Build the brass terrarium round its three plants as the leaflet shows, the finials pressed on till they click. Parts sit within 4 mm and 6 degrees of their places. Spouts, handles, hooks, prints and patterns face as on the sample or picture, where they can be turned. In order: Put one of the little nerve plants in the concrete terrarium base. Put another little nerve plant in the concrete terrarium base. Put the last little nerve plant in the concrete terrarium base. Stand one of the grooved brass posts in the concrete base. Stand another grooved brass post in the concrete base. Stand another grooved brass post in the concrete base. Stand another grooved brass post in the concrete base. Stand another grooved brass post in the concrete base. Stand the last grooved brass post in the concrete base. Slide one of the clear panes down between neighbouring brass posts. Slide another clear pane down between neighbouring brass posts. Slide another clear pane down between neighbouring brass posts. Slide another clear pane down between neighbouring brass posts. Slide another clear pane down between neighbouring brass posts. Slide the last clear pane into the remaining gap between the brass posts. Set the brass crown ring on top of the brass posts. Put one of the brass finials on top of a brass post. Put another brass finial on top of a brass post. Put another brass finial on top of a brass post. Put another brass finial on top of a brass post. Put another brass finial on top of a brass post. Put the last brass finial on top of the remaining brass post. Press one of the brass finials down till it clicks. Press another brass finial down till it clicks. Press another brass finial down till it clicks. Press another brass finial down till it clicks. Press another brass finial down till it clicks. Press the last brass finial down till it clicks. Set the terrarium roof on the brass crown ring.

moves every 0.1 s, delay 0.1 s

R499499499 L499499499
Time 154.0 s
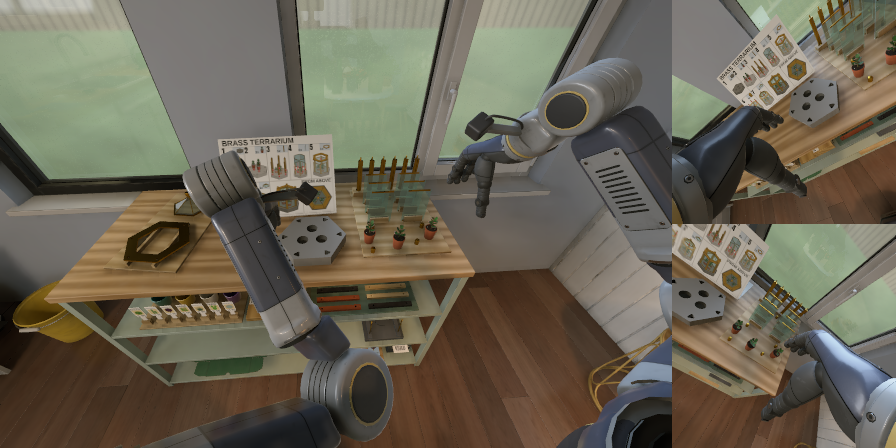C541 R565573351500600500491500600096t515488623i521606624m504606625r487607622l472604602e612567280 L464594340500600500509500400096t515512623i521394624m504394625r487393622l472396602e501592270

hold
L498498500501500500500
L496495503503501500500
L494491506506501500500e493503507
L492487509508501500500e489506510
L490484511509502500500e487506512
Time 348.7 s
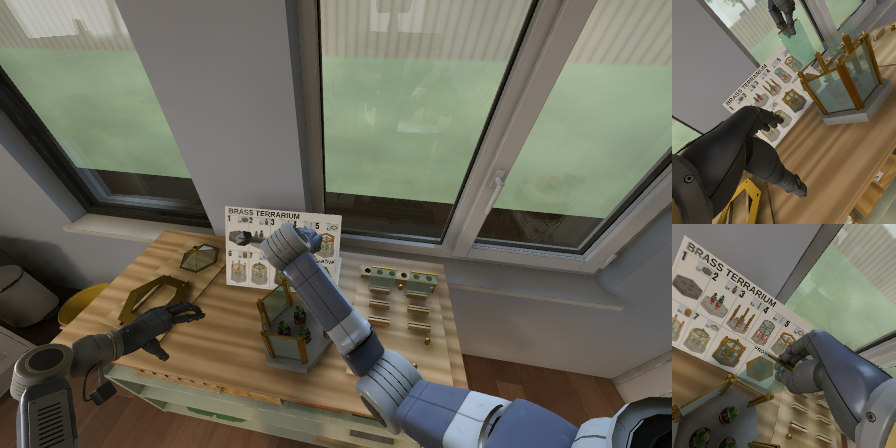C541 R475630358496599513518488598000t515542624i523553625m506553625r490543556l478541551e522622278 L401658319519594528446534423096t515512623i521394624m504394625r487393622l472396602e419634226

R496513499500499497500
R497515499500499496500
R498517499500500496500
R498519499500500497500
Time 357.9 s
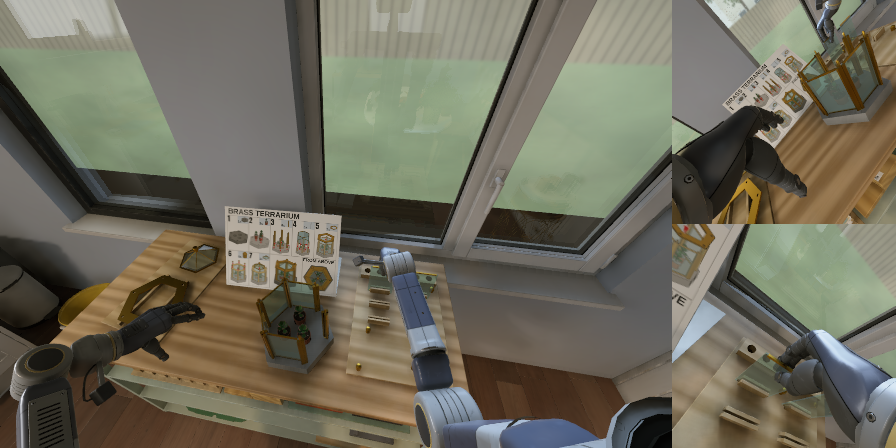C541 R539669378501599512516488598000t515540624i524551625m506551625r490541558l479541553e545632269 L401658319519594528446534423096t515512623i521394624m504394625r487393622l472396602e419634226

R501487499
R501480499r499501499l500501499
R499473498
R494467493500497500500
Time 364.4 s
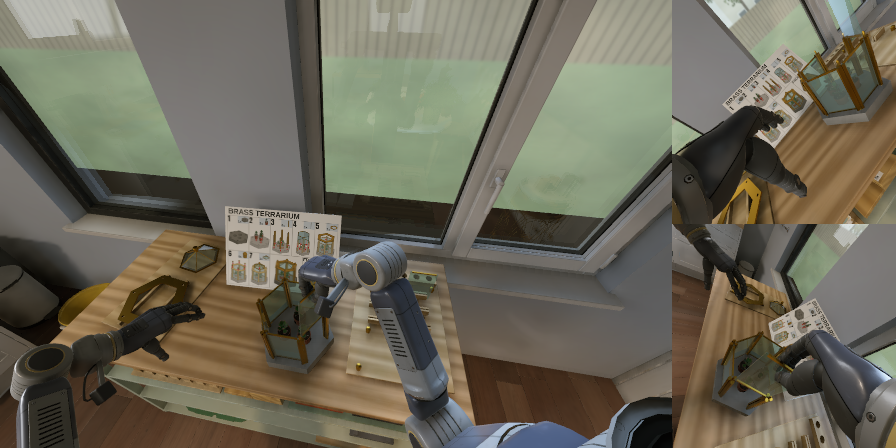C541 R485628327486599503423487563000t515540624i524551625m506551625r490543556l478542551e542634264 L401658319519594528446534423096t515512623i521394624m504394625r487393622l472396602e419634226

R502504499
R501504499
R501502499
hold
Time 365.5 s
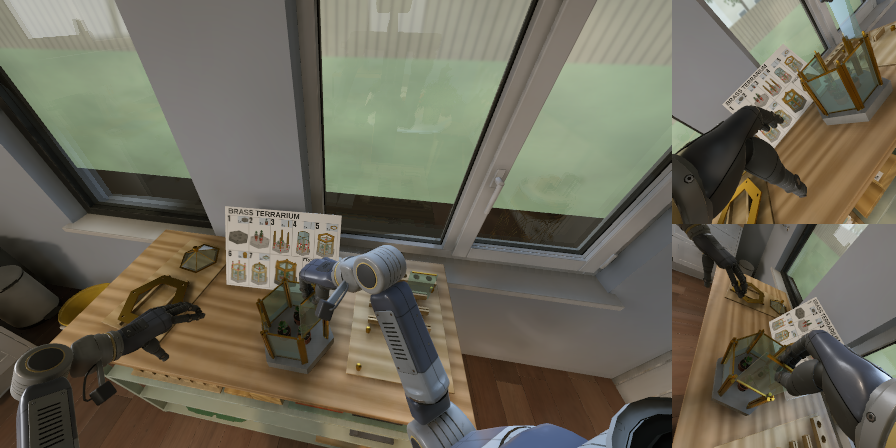C541 R485631327487599504423487563000t515540624i524551625m506551625r490543556l478542551e543635261 L401658319519594528446534423096t515512623i521394624m504394625r487393622l472396602e419634226

R499515495503500498500
R498517495503499498500
R499520496503499499500
R500525497
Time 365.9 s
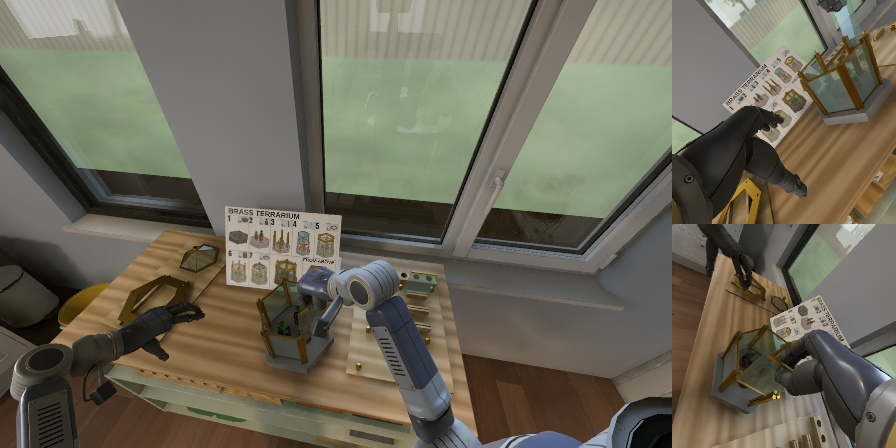C541 R484638325490599508422487562000t515540624i524551625m506551625r490543556l478542551e545637254 L401658319519594528446534423096t515512623i521394624m504394625r487393622l472396602e419634226

R501530498
R502532499500501500500
R502530499
R501525499
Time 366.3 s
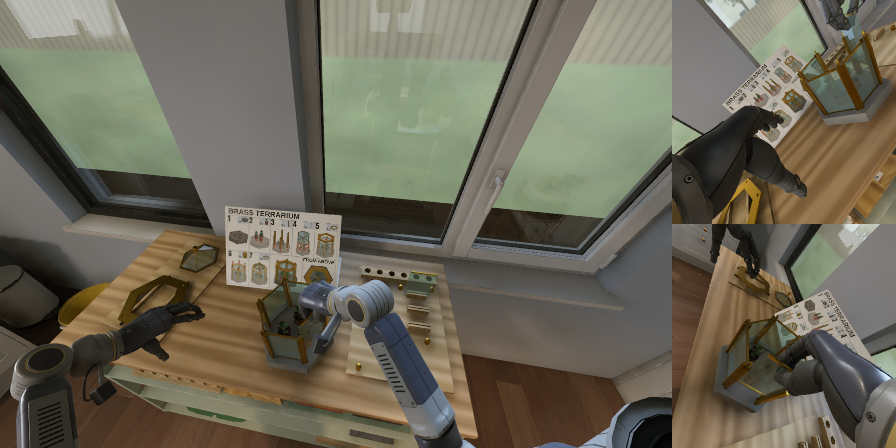C541 R484651325490599509423487562000t515540624i524551625m506551625r490543556l478542551e548638247 L401658319519594528446534423096t515512623i521394624m504394625r487393622l472396602e419634226

R501518499
R501509499
R501502500
hold
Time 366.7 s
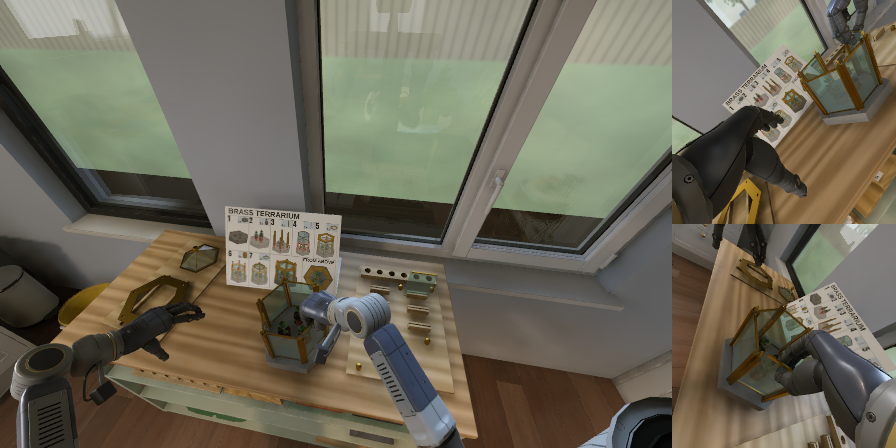C541 R484658325490599509423487562000t515540624i524551625m506551625r490543556l478542551e549638245 L401658319519594528446534423096t515512623i521394624m504394625r487393622l472396602e419633226

R501499499
hold
R501501499
R501502499
R501503499
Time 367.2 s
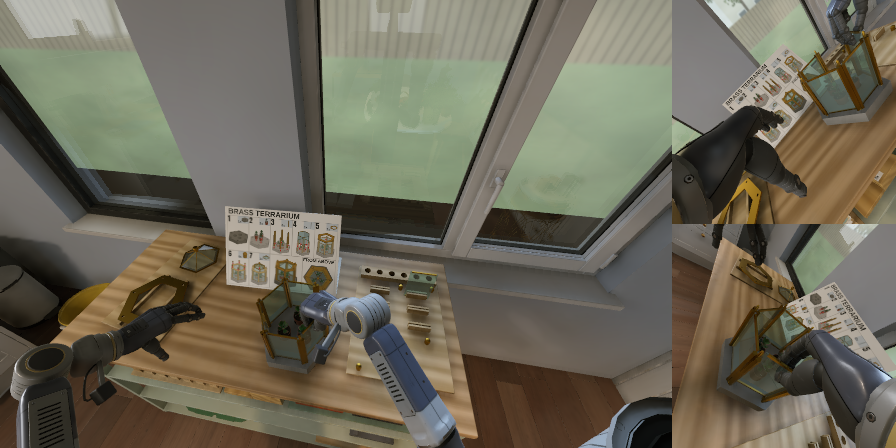C541 R484658325490599509423487562000t515540624i524551625m506551625r490543556l478542551e549638245 L401658319519594528446534423096t515512623i521394624m504394625r487393622l472396602e419634226

R501504499
R501504499
R501504499
R501504499
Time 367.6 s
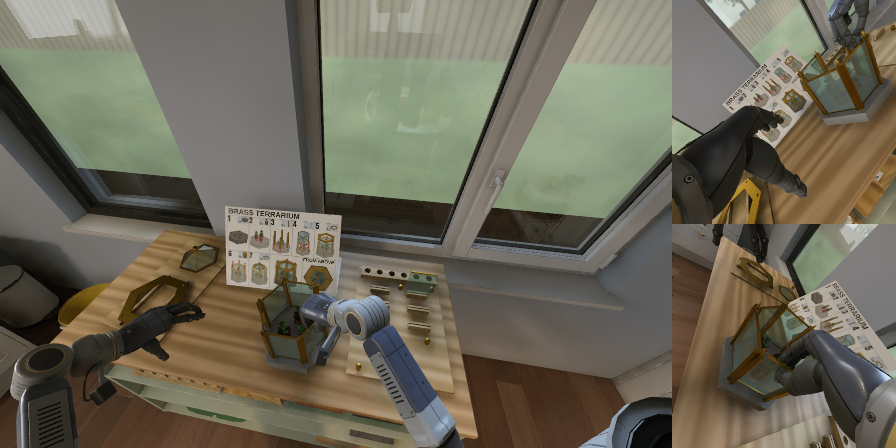C541 R484661325490599509423487562000t515540624i524551625m506551625r490543556l478542551e549638244 L401658319519594528446534423096t515512623i521394624m504394625r487393622l472396602e419634226

R501504499
R501503499
R501503499
hold
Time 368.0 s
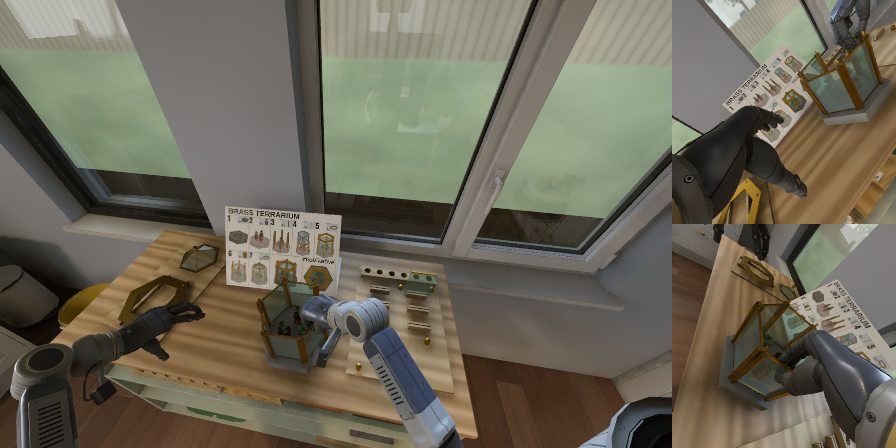C541 R484662325490599509423486562000t515540624i524551625m506551625r490543556l478542551e549638244 L401658319519594528446534423096t515512623i521394624m504394625r487393622l472396602e419634226

hold
R501500499t504534481i495482491m498482488
Rt501512496i498494498m499493497
R501499499t500499500i500501500m500501500
R501498499t500498500i500502500m500502500
R501498499t500498500i500503500m500503500
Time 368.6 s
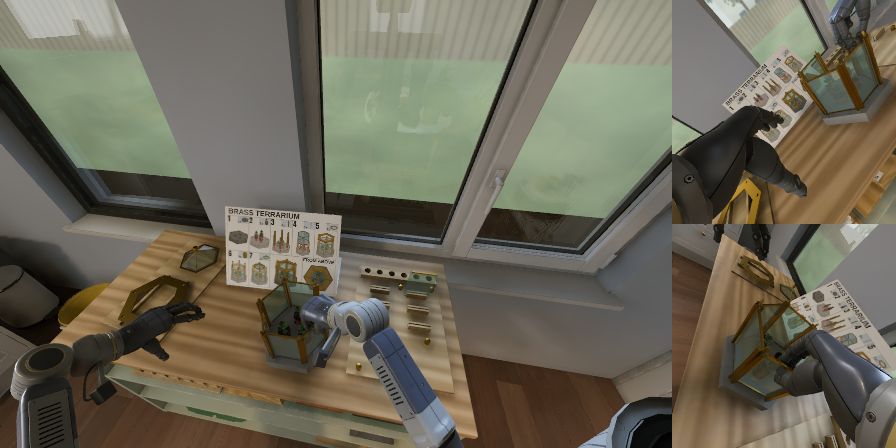C541 R484662325490599509423487562000t515538624i524553626m506553626r490543556l478542551e549638244 L401658319519594528446534423096t515512623i521394624m504394625r487393622l472396602e419633227

R500496500t500497500i500504500m500504500
R501492499t500489500i500512500m500513500r500498504l500499501
R501488499t500490500l501498505
R501482499t500494500m500508500r500498507l500499504
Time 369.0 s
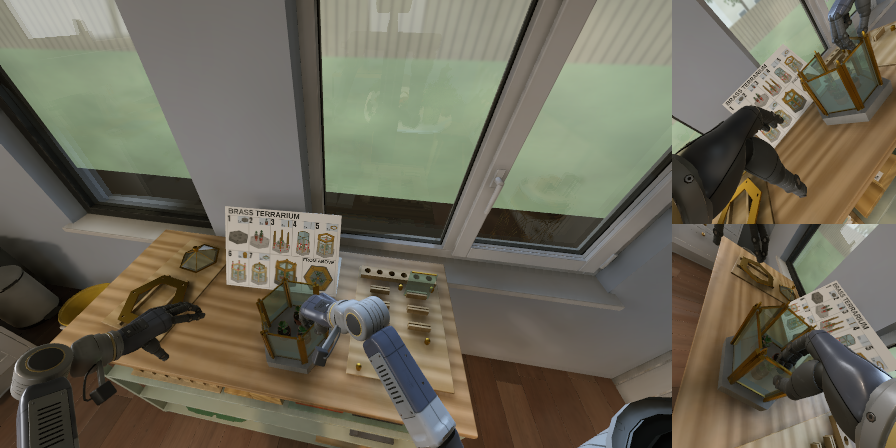C541 R484659325490599509423486562020t515529624i524564625m506564626r490542559l478540553e549638245 L401658319519594528446534423096t515512623i521394624m504394625r487393622l472396602e419634226

R502477500r500500504l500499503
R507473503500502500500r500500504l500500502
R514473507500504500500r500500502
R526479512500508500500r500500502l500500502
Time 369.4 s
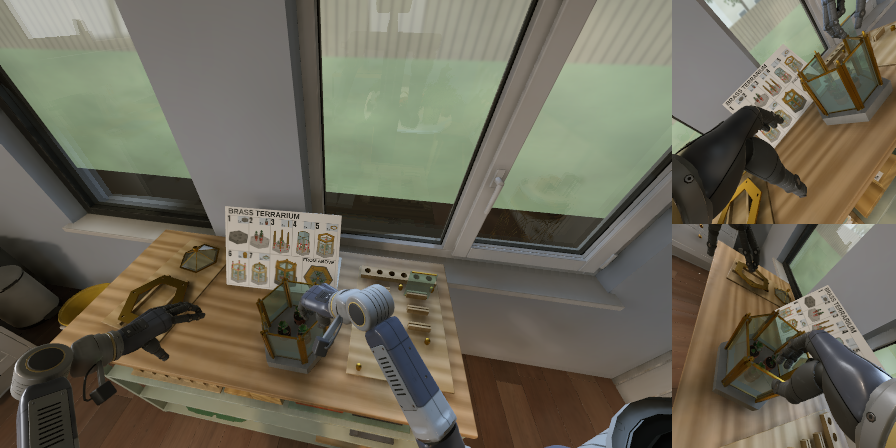C541 R486648327490599509425486564024t515527624i524566626m506567626r490541564l478540557e547638249 L401658319519594528446534423096t515512623i521394624m504394625r487393622l472396602e419634226

R536488518499512500500r500500502
R542494522499515500500l500500502
R545497523500516500500r500499501l501500501
R546500524500516500500l501500501
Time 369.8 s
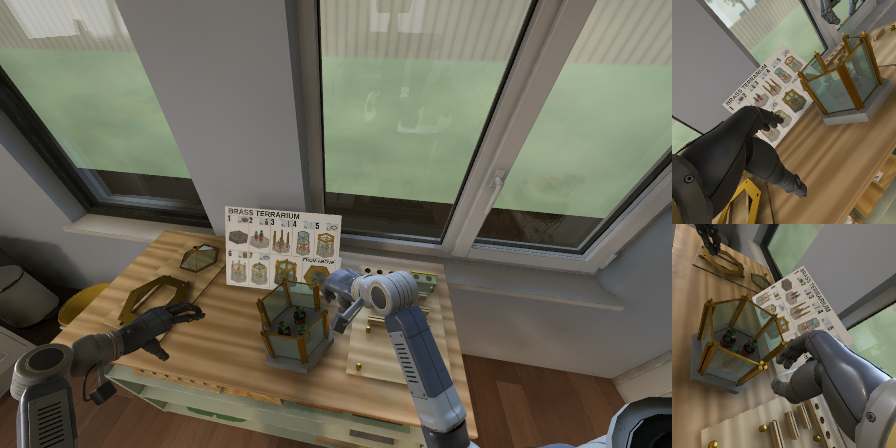C541 R503645336492599510440487579024t515527624i524566626m506567626r490541566l478540559e548638250 L401658319519594528446534423096t515512623i521394624m504394625r487393622l472396602e419634226

R546502524500515499500
R546503524500515499500l500499501
R546503524500516500500
R546504523500516500500
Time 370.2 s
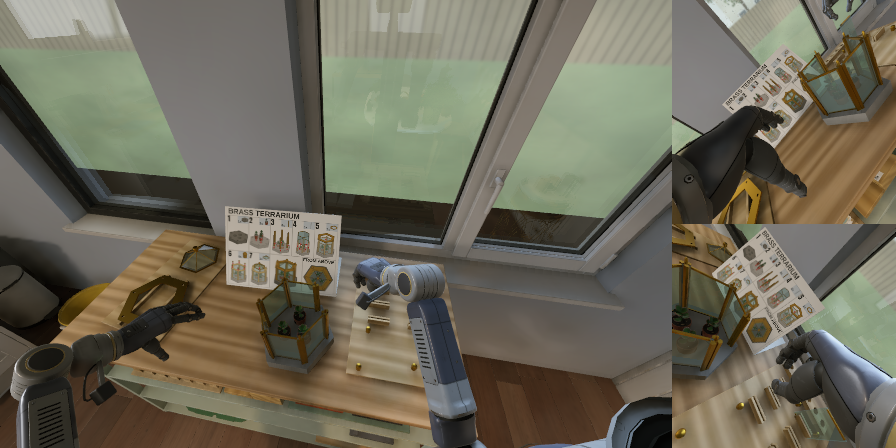C541 R523646347495599511460488591024t515527624i524566626m506567626r490540566l478539560e548637252 L401658319519594528446534423096t515512623i521394624m504394625r487393622l472396602e419634226

R546504523500516500500
R546505524500516500500
R546506524500516499500
R545507523500516499500
